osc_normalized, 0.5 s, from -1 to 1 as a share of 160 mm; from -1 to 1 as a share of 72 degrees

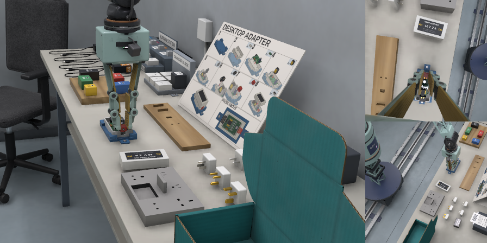R 806 99 57, 0 0 -100, -100 0 0, 17. Camera 493 -1105 525, 35 87 -35, 93 -36 4

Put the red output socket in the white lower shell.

[-0.009, 0.004, 0.005, 0.000, 0.000, 0.000, 0.89]
